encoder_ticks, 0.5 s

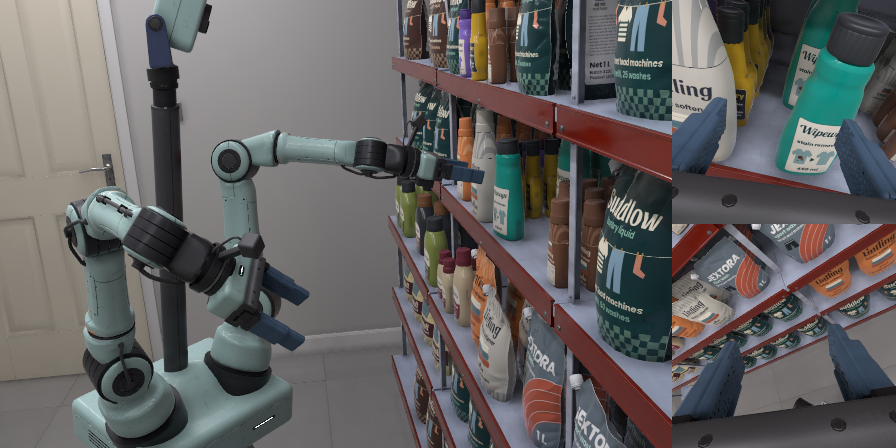R joints -76 14 -92 75 46 80 134, 407 -152 1173, 38 66 -65, 54 -73 -42, 72. L joints 33 -29 6 108 103 -22 70, 277 528 1232, 62 74 -26, 77 -64 0, 94. Torso joints 255. Camera 1071 -774 1558, -65 71 -27, 75 66 -7
1180,2209,1007,2900,2569,2956,3575,72,2426,1722,2116,3272,3225,1798,2848,94,255

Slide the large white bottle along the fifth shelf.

1182,2209,1008,2899,2570,2956,3575,72,2180,1693,1887,3095,3452,1704,2458,94,255
